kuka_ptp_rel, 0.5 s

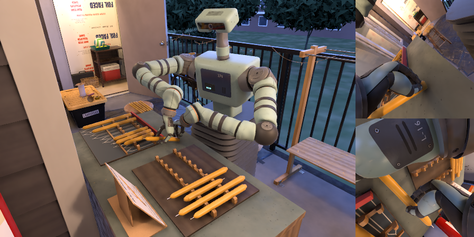R joints 99 32 -83 98 94 -92 27, 508 -1 930, 37 -58 -73, 23 82 -53, 15, tips 11 25 104, 17 52 105, 3 53 106. L joints 62 44 -57 118 93 -64 0, 393 -3 890, 7 -14 -99, 5 99 -14, 2, tips 14 -33 103, 18 -44 104, 4 -51 105. Torso joints 218. Base. Camera 1079 711 1468, -63 -65 -44, -70 71 -4

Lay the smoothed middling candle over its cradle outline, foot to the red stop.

R: PTP_REL {A1 -19.44, A2 16.77, A3 15.96, A4 12.59, A5 -14.14, A6 33.42, A7 -26.76}
R: GRIP(0.0)
L: PTP_REL {A1 24.42, A2 -11.11, A3 -17.03, A4 -5.94, A5 2.55, A6 -27.75, A7 43.61}
L: GRIP(0.0)
SET_torso({t1 -0.9})
SET_base({forward 0.0, left -0.4, turn_left 0.15})
